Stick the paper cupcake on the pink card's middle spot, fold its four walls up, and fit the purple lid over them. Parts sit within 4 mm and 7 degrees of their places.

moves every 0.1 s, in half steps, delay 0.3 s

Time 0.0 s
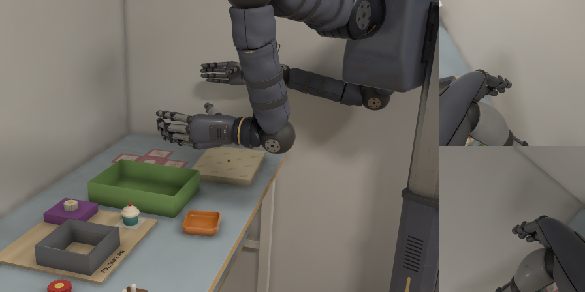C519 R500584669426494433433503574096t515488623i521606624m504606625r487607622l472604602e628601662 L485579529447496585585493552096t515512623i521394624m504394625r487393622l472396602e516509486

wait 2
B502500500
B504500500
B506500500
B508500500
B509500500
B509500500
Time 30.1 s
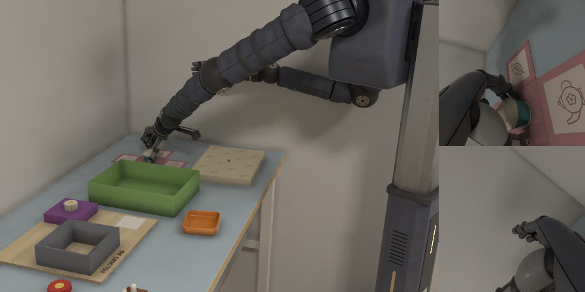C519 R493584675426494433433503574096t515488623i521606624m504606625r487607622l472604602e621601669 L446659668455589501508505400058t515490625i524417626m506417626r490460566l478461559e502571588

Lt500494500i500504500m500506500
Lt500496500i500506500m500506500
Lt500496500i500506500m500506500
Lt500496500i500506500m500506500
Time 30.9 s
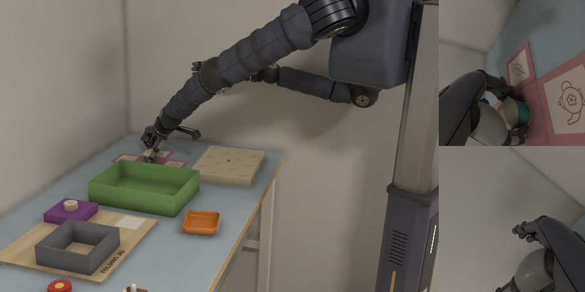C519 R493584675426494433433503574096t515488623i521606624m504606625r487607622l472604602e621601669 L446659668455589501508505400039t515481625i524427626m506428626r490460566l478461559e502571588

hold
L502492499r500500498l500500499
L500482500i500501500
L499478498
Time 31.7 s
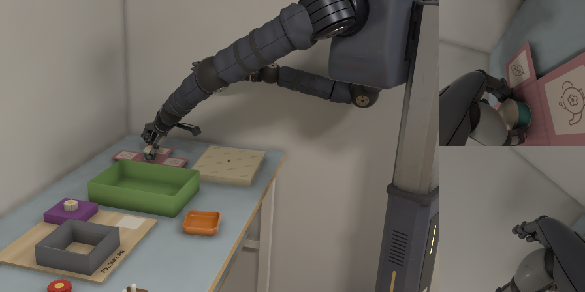C519 R493584675426494433433503574096t515488623i521606624m504606625r487607622l472604602e621601669 L446655668455589501508505400036t515481624i524431626m506431625r491460564l478461558e499570584

hold
L502478499e482484486
L502452499e470474470
L498436492500498500500
L498434483500494500500
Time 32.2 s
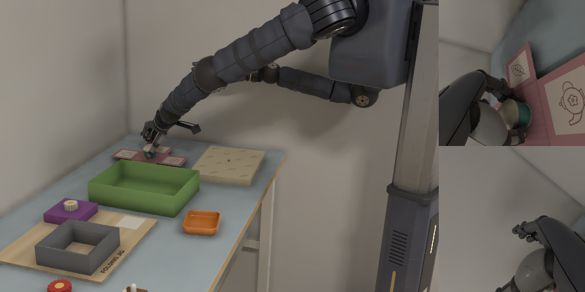C519 R493584675426494433433503574096t515488623i521606624m504606625r487607622l472604602e621601669 L446654668455589501508505400035t515481624i524431626m506431625r491460564l478461558e497568583

L495440462499490498500
L492450442499484498500
L488468424502478499500
L488486410502474499500
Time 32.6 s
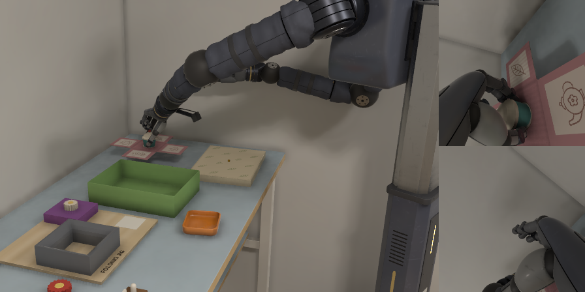C519 R493584675426494433433503574096t515488623i521606624m504606625r487607622l472604602e621601669 L445641665455589499511505401035t515481624i524431626m506431625r491460564l478461558e490563571

L487496404500472500500
L487500404500470500500
L487502404499470498500e501494433
L487500404499472498500
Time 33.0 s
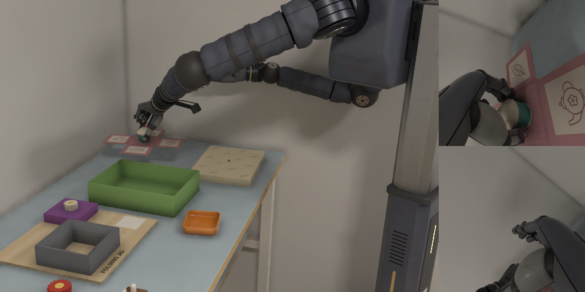C519 R493584675426494433433503574096t515488623i521606624m504606625r487607622l472604602e621601669 L443635647456589492528506404035t515481624i524431626m506431625r491460564l478461558e488563553

L484500403500472500500l501500499
L486502402500472500500
L486500402500472500500
L485500405500472500500
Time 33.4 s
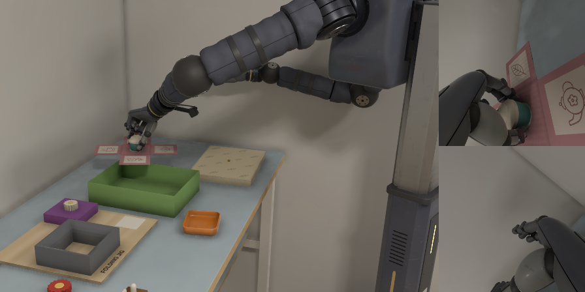C519 R493584675426494433433503574096t515488623i521606624m504606625r487607622l472604602e621601669 L440635625459590483549506413035t515481624i524431626m506431625r491460564l478461558e489562538

L485500405499472498500
L487500404499470498500e508476452
L486500402500470500500e509474454
L484500403500472500500e510476457
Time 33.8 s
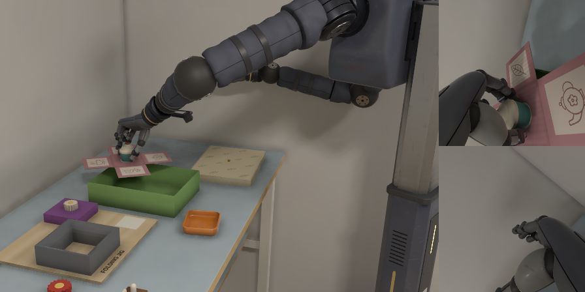C519 R493584675426494433433503574096t515488623i521606624m504606625r487607622l472604602e621601669 L436635604464590475566506425035t515481624i524431626m506431625r491460564l479461557e492559525

L484500403499472498500
L486500402499472498500
L486500402500472500500
L484498403500472500500
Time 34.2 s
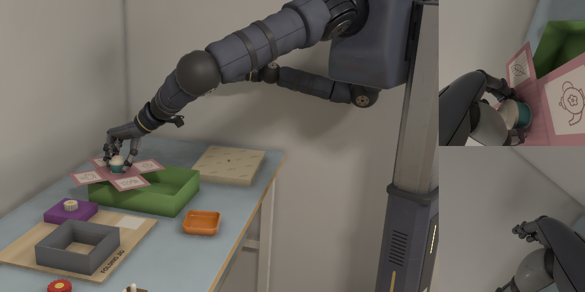C519 R493584675426494433433503574096t515488623i521606624m504606625r487607622l472604602e621601669 L433635582471590468581506442035t515481624i524431626m506431625r491460564l479461557e494554515

L484498403500470500500
L486500402498470501500
L486500402499472498500
L483500401499472498500
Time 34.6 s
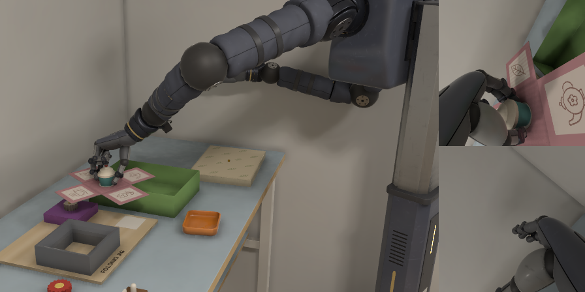C519 R493584675426494433433503574096t515488623i521606624m504606625r487607622l472604602e621601669 L430635560479590463592505461035t515481624i524431626m506431625r491460564l479461557e497548507

L484500403500472500500
L485500405500472500500
L486506407500474500500
L486516416500476500500
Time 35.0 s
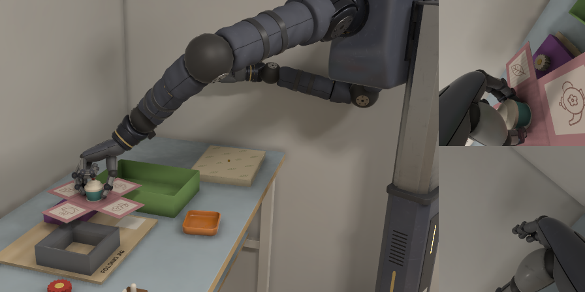C519 R493584675426494433433503574096t515488623i521606624m504606625r487607622l472604602e621601669 L427635538488590459598505482035t515481624i524431626m506431625r491460564l479461557e499544502

L492530442500482500500
L495536467500490500500
L498524487
L500508496498498501500
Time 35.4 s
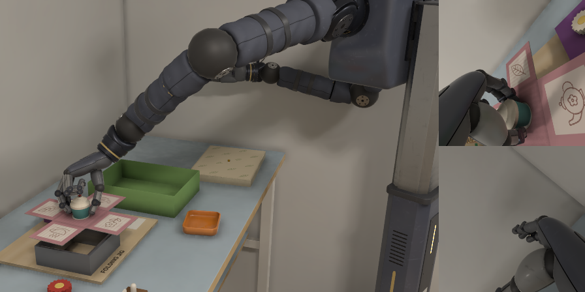C519 R493584675426494433433503574096t515488623i521606624m504606625r487607622l472604602e621601669 L424637518496590458600505501035t515481624i524431626m506431625r491460564l479461557e500544501

hold
hold
L504508500
L506518499
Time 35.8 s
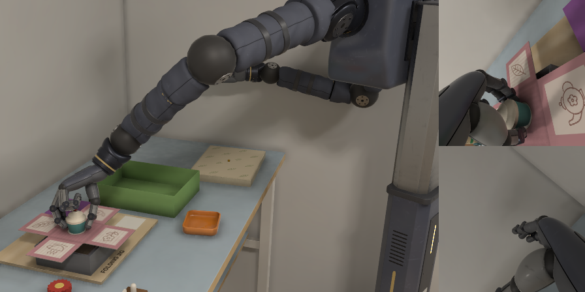C519 R493584675426494433433503574096t515488623i521606624m504606625r487607622l472604602e621601669 L424642516498590457600505505035t515481624i524431626m506431625r491460564l479461557e500546502

L504516498
L502504499
hold
hold
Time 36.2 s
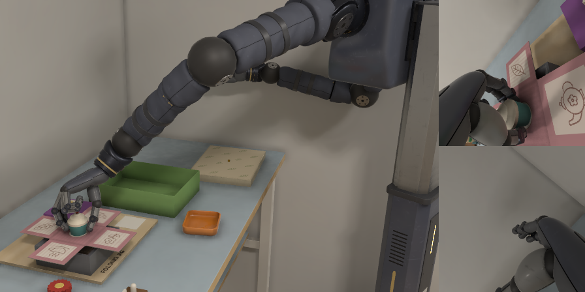C519 R493584675426494433433503574096t515488623i521606624m504606625r487607622l472604602e621601669 L425644515498590457600505505035t515481624i524431626m506431625r491460564l479461557e500547503

L500500500500498500500t500498500
Lt500499500
Lt500501500i500499500m500499500
Lt500503500i500497500m500497500
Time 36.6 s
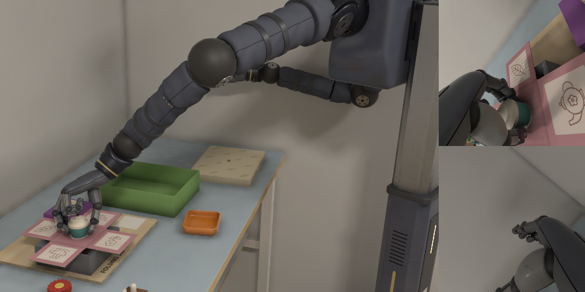C519 R493584675426494433433503574096t515488623i521606624m504606625r487607622l472604602e621601669 L425645515498590457600505505035t515481624i524431626m506431625r491460564l479461557e500547503

Lt500504500i500496500m500496500
Lt500505500i500495500m500495500
Lt500509500i500488500m500489500r500500501l500500501
Lt500505500m500490500l500500502
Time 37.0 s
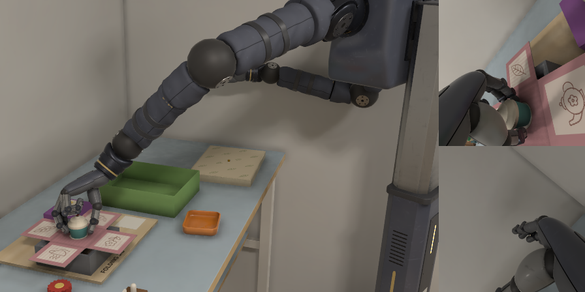C519 R493584675426494433433503574096t515488623i521606624m504606625r487607622l472604602e621601669 L425645515498590457600505505038t515483624i524429626m506429625r491460564l479461557e500547503

hold
Li500498500r500500501
L501496502500502500500
L503478501500506500500
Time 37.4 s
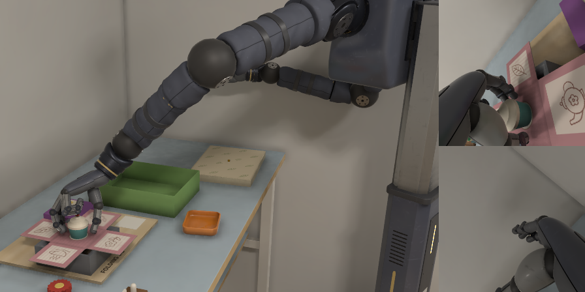C519 R493584675426494433433503574096t515488623i521606624m504606625r487607622l472604602e621601669 L425645515498590457600505505057t515490624i524418626m506419625r491460565l479461559e500547503

L504460498502510499500
L502454495515512499500
L502458495530514499500
L502468495541514498500
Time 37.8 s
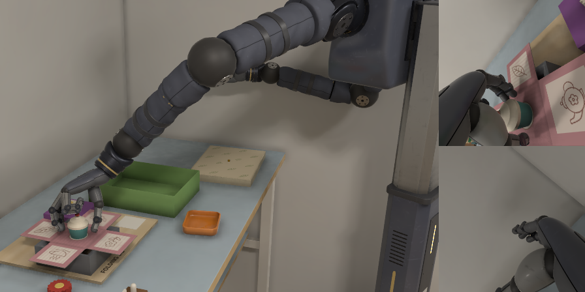C519 R493584675426494433433503574096t515488623i521606624m504606625r487607622l472604602e621601669 L425641516497590457600505502058t515490624i524417626m506417625r491460566l479461559e500543500

L502478495543514497500
L501484493540512496500
L500486496535508499500
L501490497520504499500
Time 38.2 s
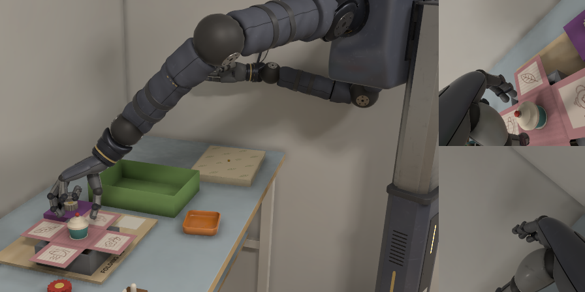C519 R493584675426494433433503574096t515488623i521606624m504606625r487607622l472604602e621601669 L425634516494598480600504493058t515490624i524417626m506417625r491460566l479461559e504531494

L502496499506502499500
hold
hold
L500500500t500495501i500503500m500504500
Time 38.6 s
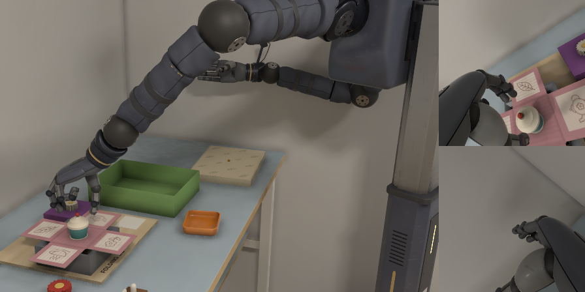C519 R493584675426494433433503574096t515488623i521606624m504606625r487607622l472604602e621601669 L426631515495600500599505488058t515490624i524417626m506417625r491460566l479461559e505528493

Lt500487501i500511500m500512500
Lt500488500i500511500m500512500
Lt500489500i500513500m500512500
Lt500488500i500513500m500512500
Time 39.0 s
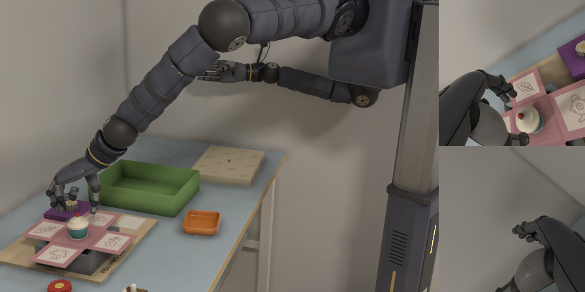C519 R493584675426494433433503574096t515488623i521606624m504606625r487607622l472604602e621601669 L426631515495600501599505488049t515485625i524420626m506421626r491460566l479461559e505528493

Lt500490500i500507500m500505500
Lt500495499i500506499m500506499
Lt500498499i500504499
L500502500t501495498i499505499m500505499r499499499l500500499
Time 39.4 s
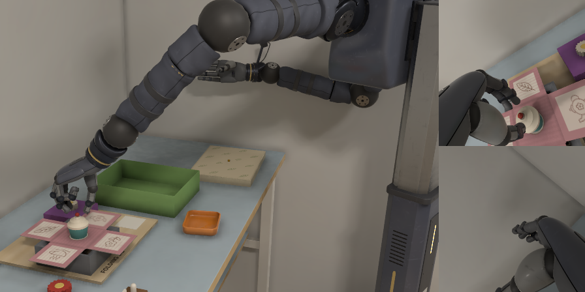C519 R493584675426494433433503574096t515488623i521606624m504606625r487607622l472604602e621601669 L426631515495600500599505488020t515471625i524436626m506436626r491460566l479461559e505528493

L498512501t500499500i500501500m501500500r499500500l500500501
L498524501t500495499i500502499m500501499r500500499l500500499
L498528501t500494499i500503499m500502499r500500497l501500497
L500528500t500501501i500499501m500500501r500500501l501500500
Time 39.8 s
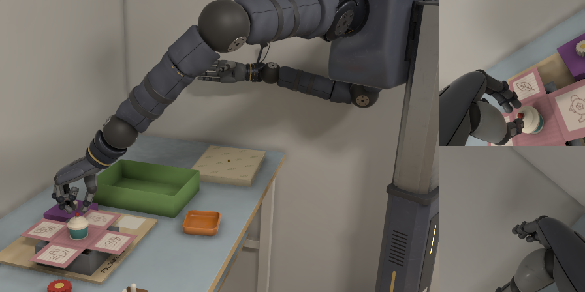C519 R493584675426494433433503574096t515488623i521606624m504606625r487607622l472604602e621601669 L425633516495600501599505488011t515466623i523440625m506440625r490460565l479461559e505529493

L499524498i500497501l500500501
L502528499t500504501i500497501r500500502
L502534499t500503501m500499501r500500501
L500534500t500503501m500499501
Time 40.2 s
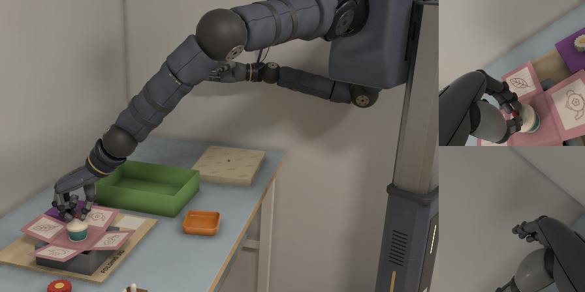C519 R493584675426494433433503574096t515488623i521606624m504606625r487607622l472604602e621601669 L425637515495600500599505488011t515466624i524440625m506439625r490460565l479461559e504534495

L500538500
L500538500t500501500
L500540500
L500536500
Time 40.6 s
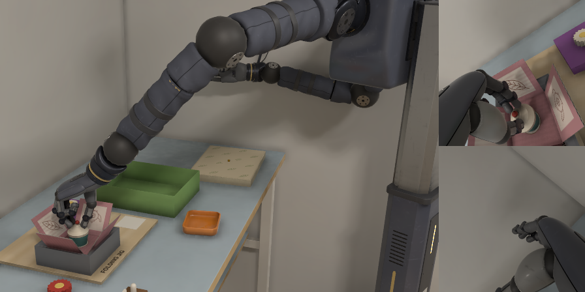C519 R493584675426494433433503574096t515488623i521606624m504606625r487607622l472604602e621601669 L425642515494600500599506488016t515469625i524439626m506437626r490460566l479461559e503537496

L498518501t500499500
Lt500498500m500501500
Lt500497499
L500500500t500497499m500502499
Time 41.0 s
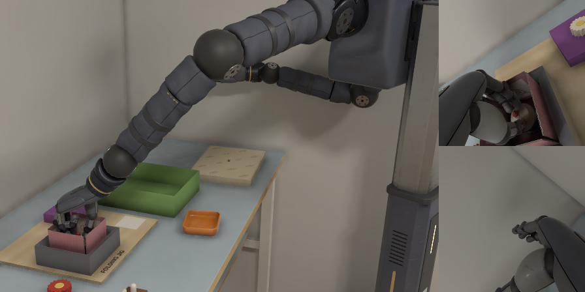C519 R493584675426494433433503574096t515488623i521606624m504606625r487607622l472604602e621601669 L425648515495600501599505488017t515471625i524439626m506438626r490460566l479461559e503542497

L500486500t500497499
L500470500t500497499
L500474500t500499500
hold
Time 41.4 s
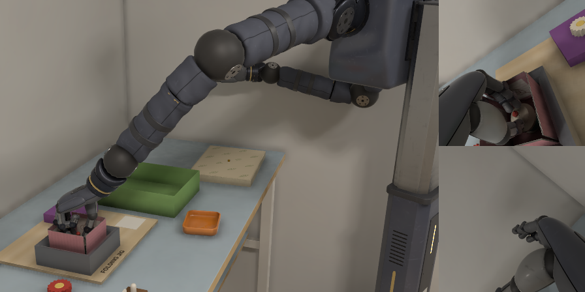C519 R493584675426494433433503574096t515488623i521606624m504606625r487607622l472604602e621601669 L425647515495600500599505488014t515468624i524439626m506439625r490460566l479461559e503541497

hold
Lt500501500
hold
hold
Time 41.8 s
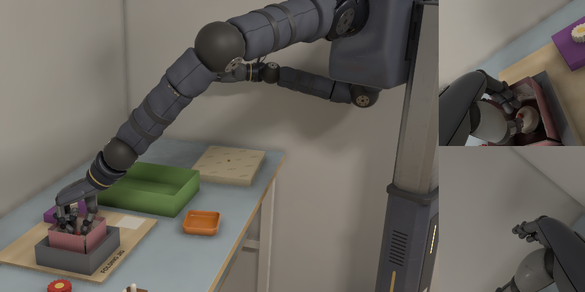C519 R493584675426494433433503574096t515488623i521606624m504606625r487607622l472604602e621601669 L425644515495600500599505488013t515467624i524439626m506439625r490460566l479461559e503539496

L502474499t500508500i500492500m500491500
L500450504t500517500i500483500m500483500
L496442524495508503500m500484500
L494450547489516505500
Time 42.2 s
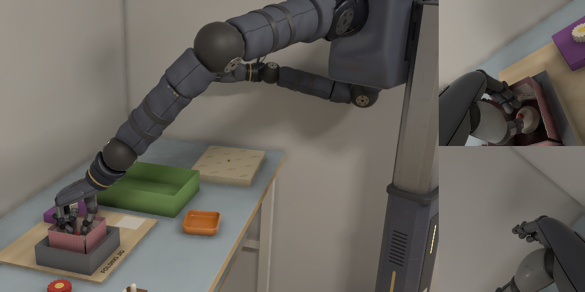C519 R493584675426494433433503574096t515488623i521606624m504606625r487607622l472604602e621601669 L425642515495600501599505488016t515469624i524438626m506438625r490460566l479461559e503537496

L487474573482524509500
L482498595477532511500
L478508606475534512500e475542532
L477510604475534512500
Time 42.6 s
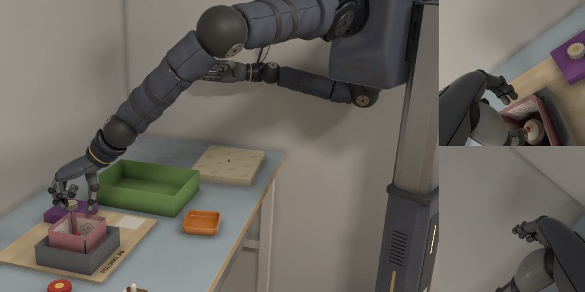C519 R493584675426494433433503574096t515488623i521606624m504606625r487607622l472604602e621601669 L423632524491599493597507477047t515484624i524422626m506422625r490460566l479461559e504532495

L477508604475536512500
L483512602475536512500
L480516596477532513500
L479524586478530510500
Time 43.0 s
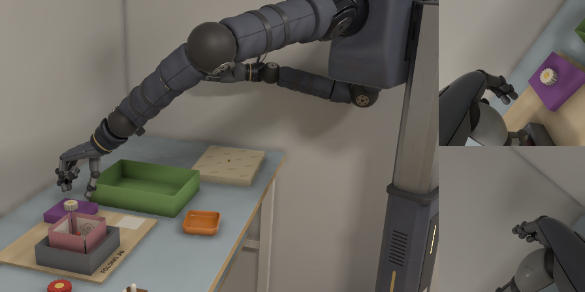C519 R493584675426494433433503574096t515488623i521606624m504606625r487607622l472604602e621601669 L418634547478595478586508450048t515485624i524422626m506422625r490460566l479461559e498542503

L482534555486522507500
L485540525493512503500
L492526506
L498508501
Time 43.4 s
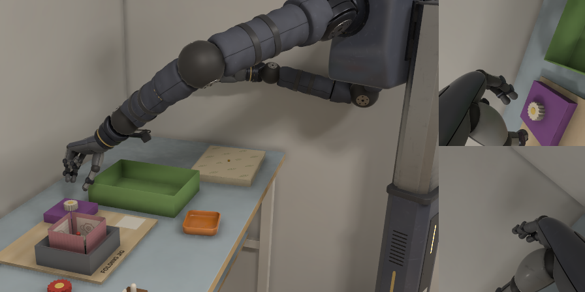C519 R493584675426494433433503574096t515488623i521606624m504606625r487607622l472604602e621601669 L413639564465589470573505432048t515485624i524422626m506422625r490460566l479461559e494552514

L501500497501500502500
hold
hold
L492520493
